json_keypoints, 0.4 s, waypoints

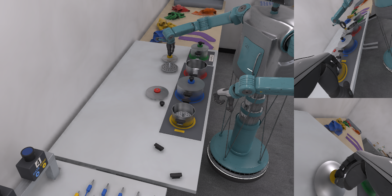R 437 -520 904, 0 -1 -100, -60 -80 1, 25, tips 16 25 124, 21 67 125, 4 64 125. L 441 297 1008, 0 0 -100, -35 94 0, 29, tips 16 -17 107, 16 -77 107, 6 -44 74. Base. Camera 1037 1154 1796, -19 -78 -60, -97 24 0
{"right": {"points": [437.2, -519.1, 1023.8, 450.3, -501.7, 903.6, 423.0, -537.8, 903.9], "thumb": [15.5, 25.0, 123.9], "index": [20.9, 66.9, 125.0], "middle": [3.5, 63.8, 125.0]}, "left": {"points": [440.7, 297.4, 1128.2, 432.2, 320.0, 1008.1, 449.1, 274.2, 1008.2], "thumb": [15.5, -16.7, 106.9], "index": [16.4, -77.2, 107.0], "middle": [6.0, -43.6, 74.2]}, "base": [0.0, 0.0, 0.000]}

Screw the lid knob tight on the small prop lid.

{"right": {"points": [436.6, -519.1, 1023.4, 439.5, -490.3, 903.4, 434.8, -548.4, 903.5], "thumb": [15.4, 20.3, 123.9], "index": [20.9, 74.4, 125.0], "middle": [3.5, 73.8, 125.0]}, "left": {"points": [440.8, 298.3, 1128.7, 432.3, 320.9, 1008.7, 449.2, 275.1, 1008.8], "thumb": [15.7, -16.2, 106.6], "index": [15.7, -77.8, 107.0], "middle": [6.0, -43.7, 72.9]}, "base": [-0.2, -0.2, 0.000]}
